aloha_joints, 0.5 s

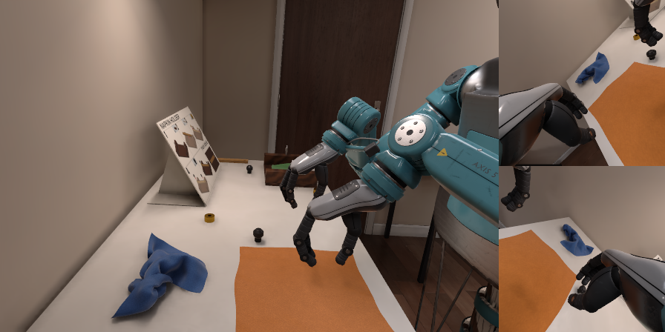R joints 43 12 -42 116 11 -105 42, 479 -71 148, 0 0 -100, 100 8 0, 30, tips 15 24 124, 21 70 125, 4 70 126. L joints 65 42 -67 122 37 -88 66, 478 145 150, 0 0 -100, -100 7 0, 31, tips 15 -24 124, 21 -70 125, 4 -70 125. Torso joints 346. Base. Camera 614 589 436, -1 -95 -30, -100 0 4
[1.142, 0.732, -1.177, 2.122, 0.651, -1.532, 1.152, 0.33, 0.015, -0.024, 0.124, 0.021, -0.070, 0.125, 0.004, -0.070, 0.125, 0.747, 0.214, -0.733, 2.018, 0.200, -1.839, 0.742, 0.32, 0.015, 0.024, 0.124, 0.021, 0.070, 0.125, 0.004, 0.070, 0.126, 0.346, 0.000, 0.000, 0.000]

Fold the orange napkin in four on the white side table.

[0.981, 0.693, -1.261, 1.996, 0.447, -1.365, 1.174, 0.46, 0.015, -0.017, 0.124, 0.021, -0.076, 0.125, 0.004, -0.077, 0.125, 0.593, 0.270, -0.781, 1.911, 0.113, -1.591, 0.763, 0.45, 0.015, 0.018, 0.124, 0.021, 0.076, 0.125, 0.004, 0.076, 0.126, 0.346, 0.000, 0.000, 0.000]
